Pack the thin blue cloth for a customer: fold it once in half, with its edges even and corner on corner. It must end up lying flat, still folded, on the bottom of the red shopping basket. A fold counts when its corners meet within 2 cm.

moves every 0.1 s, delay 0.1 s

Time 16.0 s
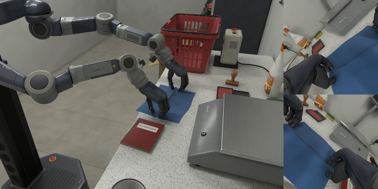C531 R516632437504600499595496469020t515529624i521563626m504564625r488564622l473566609e417589413 L542632484503600499412503546020t514472624i521437626m504436625r487437622l472434609e454569540

Rt500504500i500494500m500495500r500495500l500496500 Li500506500m500505500r500506500l500506500
Rt500504500i500494500m500495500r500495500l500496500 Lt500495500i500506500m500505500r500506500l500506500
Rt500504500i500493500m500495500r500495500l500495500 Lt500495500i500507500m500505500r500506500l500506500
Rt500504500i500493499m500495500r500495500l500495500 Lt500494500i500507499m500505500r500506500l501506500
Rt500505500i500492498m500495500r500495500l500495500 Lt501494500i500508498m500505500r500506500l501506500
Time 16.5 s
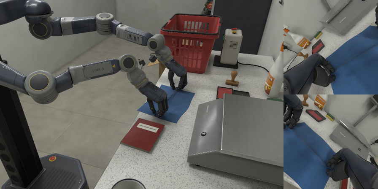C531 R516632437504600499595496469006t515534624i521554626m504556626r488556622l472558609e417589413 L542632484503600499412503546006t514466625i521447626m504444625r487446622l472444610e454569540

Rt500505500m500494500r500495500l500495500 Lt501493500m500505500r500506500l500506500
Rt500506500m500494500r500495500l500495500 Lm500505500
Rt501503500i500499500m500497500r500495500l500495500 Lt501498499m500506499
Rt501510497i499495499m500497498 Lt501490498i499504499m500502499
Rt502518493i498491496m500495497 Lt502482495i499508497m500503498
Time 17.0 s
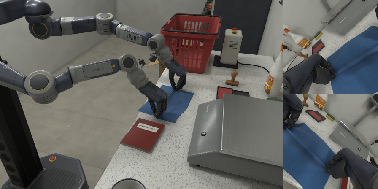C531 R516632437504600499595496469000t515538625i521549625m504550626r487548622l472550609e417589413 L543632484503600499412503547000t514464626i521451625m504451626r487453622l472451610e454569540

Rt502523491i498488495m501493496 L499505500t503475491i498511495m500504497
Rm501494497 Lt503474490i498512495m500506497
Rt503519492
Li501514494
hold
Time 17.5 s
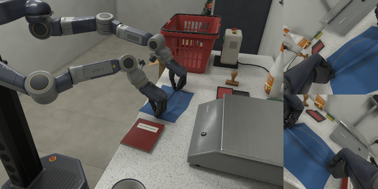C531 R516632437504600499595496469000t514542624i520549625m504549625r487547622l472549609e417589413 L542632483503600499412503547000t514462625i521451625m503450625r487453622l472451610e454569540

hold
Li495510495
Li494509496
R499499498 Li495510495
R499493498 Li497512495
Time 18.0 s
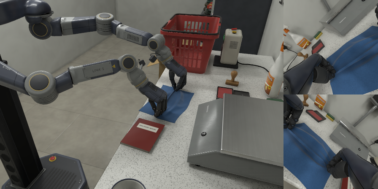C531 R516632437504600499595496469000t513543624i520549625m504548625r487547622l472549609e417589413 L543632483503600499412503547000t514460625i522451625m503450625r487453622l472451610e454569540

R499489499 L499504501500500500500
R499488500
R499491501
R499496500
hold
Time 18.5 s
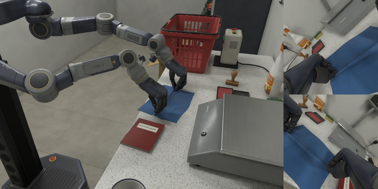C531 R516627437503600499595496468000t513543623i520549625m504548625r487547622l472549609e417588413 L543632484503600499412503547000t515460625i525453625m503450625r487453622l472451610e454569541

hold
Rt504514495i500493497m500498498r500504500l500504500
Rt504513495
Rt502506498i500497499m500500499
Rt501499499i501502500m499501500
hold
Rt501501499
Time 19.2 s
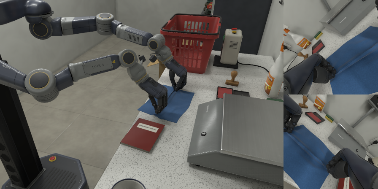C531 R516627437503600499595496468000t513541623i521549625m504550625r487551622l472553609e417588413 L543632484503600499412503547000t515460625i525453625m503450625r487453622l472451610e454569541

hold
R499499499t501502499m500501500r500501500l500501500
R499498498500500501500t501494500i502511502m500507501r500508500l499508501
R499498498501500501500t501484501i501519503m501516501r500514500l499515501
R499499499501500501500t501481501i501524501m501518500r500516500l500517500
Ri500518500r500510500l501510499
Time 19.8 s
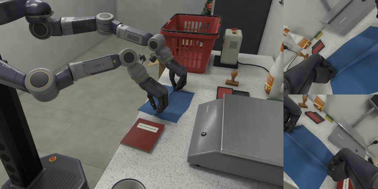C531 R516627436502600500595498468015t514530624i522559628m504562626r487562622l471564610e417587413 L543632484503600499412503547000t515460625i525453625m503450625r487453622l472451610e454569541

Rt501494500i499511498m500508500r500509500l501508499
Ri499504498r500505500
Ri499501499m500502500
hold
Rt501501501i500499500
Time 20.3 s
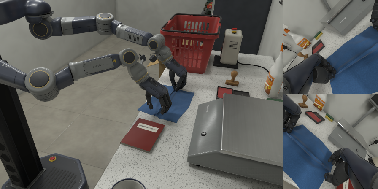C531 R516627436502600500595498468037t515521625i521573626m504573625r487573622l472575609e417587413 L543632484503600499412503547000t515460625i525453625m503450625r487453622l472451610e454569541

Ri500499500
R499500500500501500500t500502500i500498500m500499500r500498500l500498500 L498504500499500501500
R498502500500504500500t500507498i500495499m500497499 L498503500497500501500
R498503501500506500500t500502500i500498500m500498500 L498502501496500502500
R498505501500507500500 L499500501495500503500
R498506501500507500500 L499499501495500503500
R497508500500504500500 L498499500496500502500
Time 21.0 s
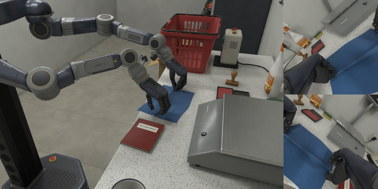C531 R516628437502600500592498461031t515524624i521570626m504571625r487571622l472573609e418587415 L543632484500600493411503546000t515460625i525453625m503450625r487453622l472451610e454571542

R497508500500502500500
R498508499
R498506499
R498505499
L499500500
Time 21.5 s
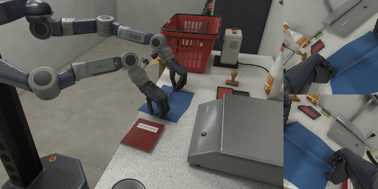C531 R515632437502600500590498457032t515523625i521570626m504570625r487571622l472573609e418588417 L543632484498599489411503546000t515460625i525453625m503450626r487453622l472451610e454572542

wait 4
Rt501499500
hold
hold
Rt500504500i500494500m500495500r500494500l500495500
R498504499
Rt500505500i500493500m500495500r500494500l501495500
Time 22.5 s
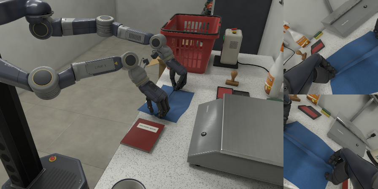C531 R515632437501600500590499457026t514525624i521566626m504567625r487566622l472569609e418588417 L543632484498599489411503546000t515460625i525453625m503450626r487453622l472451610e454572542

Rt501505500i500493500m500495500r500494500l501495500
Ri500493500m500495500r500494500l500495500
Rt501505500i500493499m500495500r500494500l500495500
Rt500505500i500493499m500495500r500494500l500495500
Rt500505500i500494500m500495500r500494500l500495500
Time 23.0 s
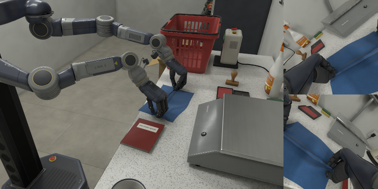C531 R515632437502600500590499457012t515530624i521555625m504559625r487557622l472562609e418588417 L543632484498599489411503546000t515460625i525453625m503450626r487453622l472451610e454572542

Rt500505500i500495500m500495500r500494500l500495500
Rt500505500i500494499m500495500r500494500l500495500
Rt501506500i500494499m500495500r500494499l500495500
Rt501506500m500494500l500495500
Rt501502500i499497499m500494500l500495500
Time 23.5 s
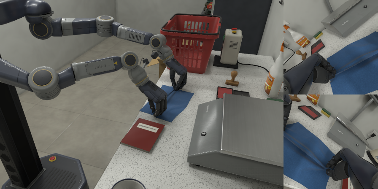C531 R515632437502600500590498457001t514534625i522549625m504552626r487548622l472554609e418588417 L543632484498599489411503546000t515460625i525453625m503450626r487453622l472451610e454572542

Rt501507498i499496499m500498499r500499500l500495500
Rt502516495i499493497m500497497
Rt503523492i498489495m501495497 L499500500
Rt503525491i498487495m501494497
hold
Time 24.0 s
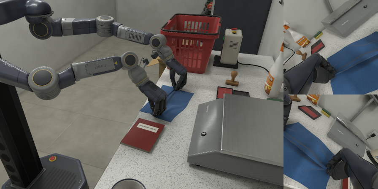C531 R515632437502600500590498457000t514536625i521550625m504551626r487547621l472549609e418588417 L543632484498599489411503546000t515460625i525453625m503450626r487453622l472451610e454572542

hold
hold
Ri495490496 L499500499
hold
hold
hold
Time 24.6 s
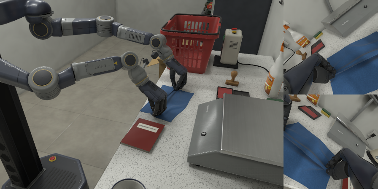C531 R515632437502600500590498457000t514536625i522548625m504551626r487547621l472548609e418588417 L543632484498599489411503546000t515460625i525453625m503450625r487453622l472451610e454572542

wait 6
R499495498499500498500 L502491498499501498500e502496497
R500484497497501495500e500497494 L505482496498502496500e502492499
R502475497496502493500e501492495 L507475494497502494500
R503471496496502492500e503491498 L509472493497503492500
R504474496496503492500e502492500 L512473491496505491500
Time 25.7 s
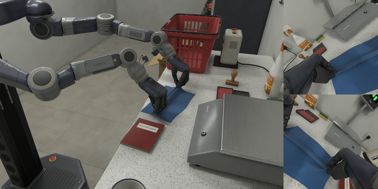C531 R517625436509599495589489455000t514536625i522548625m504551626r487547621l472548609e418586414 L546624482505599486413511549000t515460625i525453625m503450626r487453622l472451610e454569542

R506476496496504492500e503490503 L514476489494506490500
R507477496496505492500 L515478489494505490500
R507478496495505492500 L515478489494505490500
R506478495495504492500 L515476488494505489500
R505478495496504492500 L514477490494505490500
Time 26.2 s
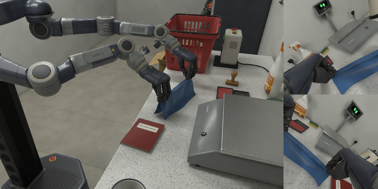C531 R522612434524596485582472450000t514536625i522548625m504551626r487547621l472548609e419581416 L556611476521594474423532555000t515460625i525453625m503450626r487453622l472451610e455571536

R504482496496504493500 L510482491496504492500
R502488497497503495500 L506488494497503494500
R500494499 L502492497
L499497499
R498499499 L497498499500500499500
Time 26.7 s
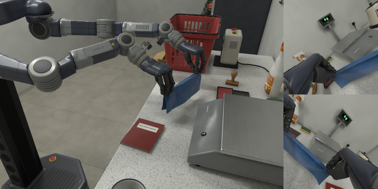C531 R525605432531593479577463448000t514537625i522548625m504551626r487547621l472548609e420579417 L562604472529590467430543557000t515460625i525453625m503450626r487453622l472451610e456572529

hold
L497499500
hold
L497499500
hold
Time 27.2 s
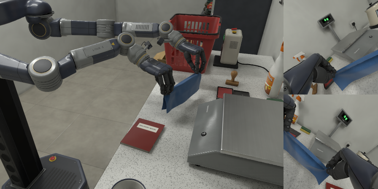C531 R525605432531593479577463448000t514537625i522548625m504551626r487547621l472548609e420579417 L562604472529590467430544557000t515460625i525453625m503450626r487453622l472451610e456572529

hold
L496498500
R497500499 L495498500
hold
hold
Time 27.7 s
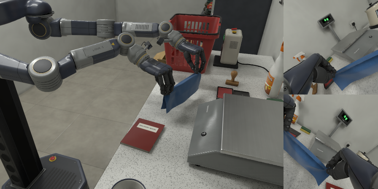C531 R525605432531593479577463448000t514537625i522548625m504551626r487547621l472548609e420579417 L561603472529590467430543557000t515460625i525453625m503450626r487453622l472451610e456572530

hold
hold
hold
hold
hold
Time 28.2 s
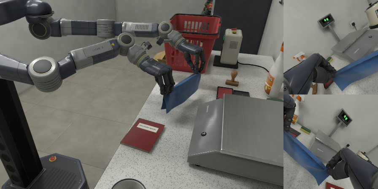C531 R524605432531593479577463448000t514537625i522548625m504551626r487547621l472548609e420579417 L561603472529590467430544557000t515460625i525453625m503450626r487453622l472451610e456572531

R501506496499500498500 L497505499499500498500
R504513493498500496500 L498511499497500496500
R505516492497500496500 L498515499496500495500
R504515494497500496500 L497515500496500495500
R496515502497500496500 L492514505
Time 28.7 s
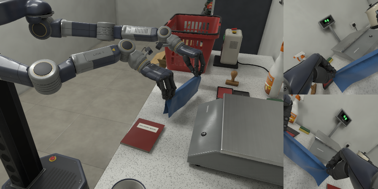C531 R527610430535591477575458449000t514537625i522548625m504551626r487547621l472548609e419582417 L562608472533587464432549555000t515460625i525453625m503450626r487453622l472451610e455577533

R487514509498501496500 L487513510499501498500
R481513514498501497500 L482513513e492513525
R479513516498501498500 L481513514499501499500e490513525
R479514517499501498500 L480515515e490514523
R479516518499501498500 L479518516500502500500
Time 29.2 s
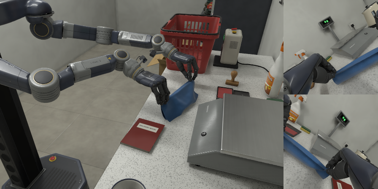C531 R520619436540587472571451450000t514537625i522548625m504552626r487547621l472548609e417591415 L555617478536584461435553554000t515460625i525453625m503450626r487453622l472451610e449587549

R478517518499501498500e497511504 L480518516
R478517517499501499500e497509504 L480518516
R480514516499502499500 L481516515500501501500
R482513515 L482514514500502500500
R485510512499501499500 L484512512500502500500
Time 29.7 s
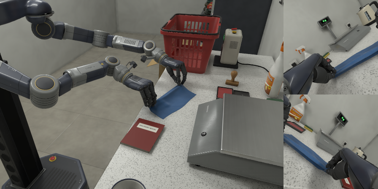C531 R510627445542585469569448449000t513537625i522548625m504552626r487547621l472548609e415596417 L545626487535585460436553555000t515460625i525453625m503450626r487453622l472451610e443594558

R487509509 L487509510
R492504505 L492504505
R497501501
hold
L499499499
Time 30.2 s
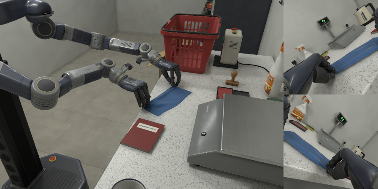C531 R505631450542585468568447449000t513537625i522548625m504552626r487547621l472548609e414598419 L540631491535585460437553557000t515460625i525453625m503450626r487453622l472451610e438599562

hold
hold
L500499499
hold
L500499499
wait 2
